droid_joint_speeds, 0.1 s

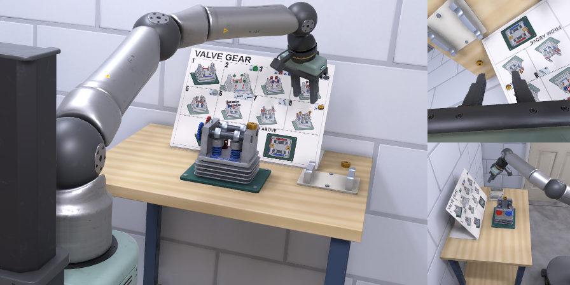R joints -5 66 -79 57 82 72 155, 750 -278 213, 47 -9 -88, 43 89 14, 41. Torso joints 518. Camera -808 -460 545, 92 24 -29, 28 -96 8

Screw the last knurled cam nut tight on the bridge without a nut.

[0.28, 0.19, 0.21, -0.25, 0.49, -0.67, -0.55, 0.62, 0.011]
